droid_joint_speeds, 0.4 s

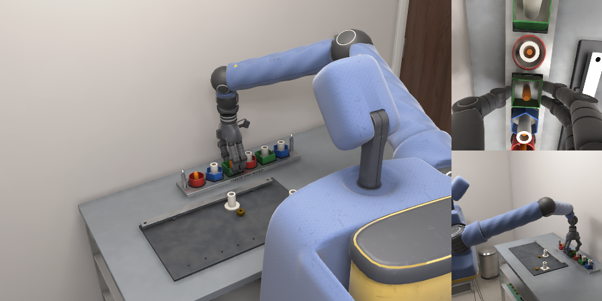R joints 110 13 -123 74 -67 26 -36, 923 -58 850, 0 -1 -100, -99 -13 0, 51, tips 0 -38 176, 15 36 178, -15 36 178. Torso joints 563. Base. Camera -563 487 1822, 82 -29 -50, -36 -93 -6

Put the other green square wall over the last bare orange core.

[-0.01, 0.00, 0.00, -0.01, 0.00, -0.01, 0.00, 0.76, 0.000, -0.018, 0.005, 0.000, 0.013, 0.004, 0.000, 0.014, 0.004, 0.000, 0.000, 0.000, 0.000]
